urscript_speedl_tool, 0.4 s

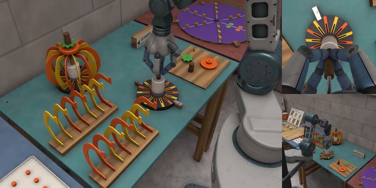R 72 617 785, 1 100 0, -96 0 27, 10, tips 0 -14 157, 15 0 157, 0 15 157, -14 0 157. Base. Camera 748, 0 69 73, 100 -1 0

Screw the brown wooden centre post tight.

speedl(in_tool([0.001, 0.001, 0.000, 0.00, 0.00, 1.94]), a=5)
rq_move(255)
set_thumb([0.000, 0.000, 0.000])
set_index([0.000, 0.000, 0.000])
set_middle([0.000, 0.000, 0.000])
set_ring([0.000, 0.000, 0.000])
set_base([0.000, 0.000, 0.000])
